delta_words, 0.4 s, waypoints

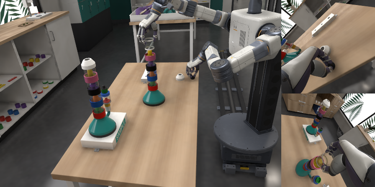R 6 383 1236, 0 100 0, -91 0 -41, 43, tips 15 18 124, 24 75 125, 6 76 125, -10 43 56, -22 42 51. L 283 727 1474, 0 100 1, 97 0 -23, 6, tips 15 -36 124, 23 -58 126, 6 -57 126, -10 -43 56, -22 -42 51. Camera 756, -5 49 87, 99 10 0

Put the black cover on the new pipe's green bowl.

R down 3 close 14t500512498i499494499m501494498r500500500l501499501 L right 0 tipnear 1 close 6t500493498i499504499m501504498r500500500l500500500
